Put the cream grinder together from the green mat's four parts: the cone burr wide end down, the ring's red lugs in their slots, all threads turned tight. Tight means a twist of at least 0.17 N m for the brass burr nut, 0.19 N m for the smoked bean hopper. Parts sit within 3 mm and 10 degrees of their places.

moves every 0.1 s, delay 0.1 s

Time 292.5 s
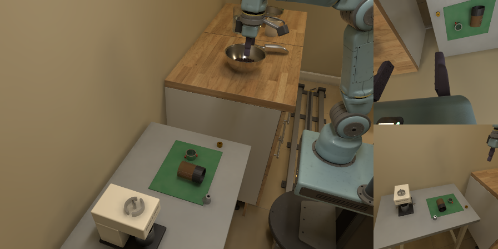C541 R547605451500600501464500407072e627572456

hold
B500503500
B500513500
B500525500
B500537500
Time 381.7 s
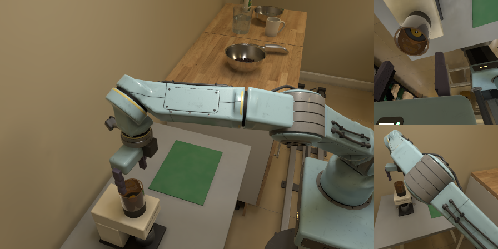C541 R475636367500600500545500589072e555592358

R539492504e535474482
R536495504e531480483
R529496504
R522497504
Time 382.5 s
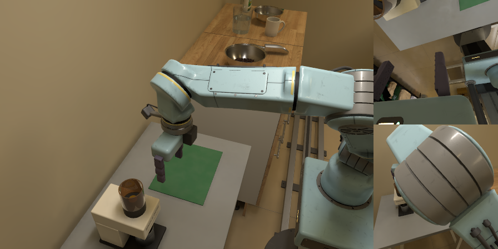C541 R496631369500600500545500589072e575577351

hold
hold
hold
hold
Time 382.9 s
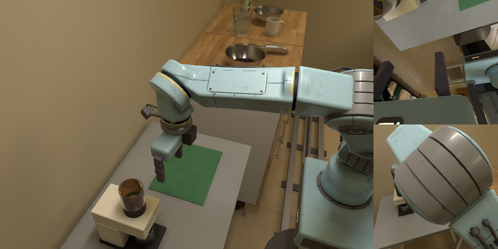C541 R496631369500600500545500589072e575577351

hold
hold
hold
hold
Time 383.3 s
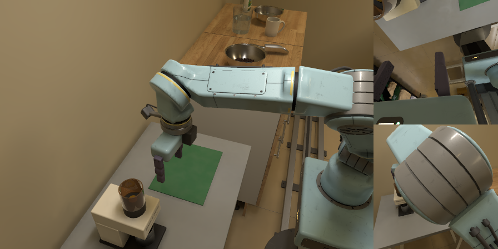C541 R496631369500600500545500589072e575577351

done
